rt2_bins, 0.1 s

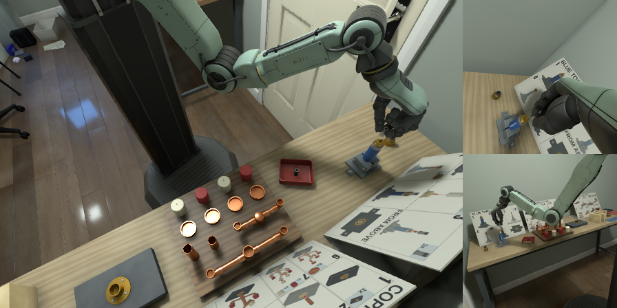R 689 274 187, 8 -8 -99, 92 39 4, 1, tips 19 47 149, 32 66 150, 8 69 150, -13 51 67. Base. Camera 733 -257 689, -44 34 -83, 69 72 -6

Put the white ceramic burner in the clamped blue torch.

0 129 130 124 127 129 130 255 128 128 128 128 128 128 128 128 128 128 128 128 128 128 128
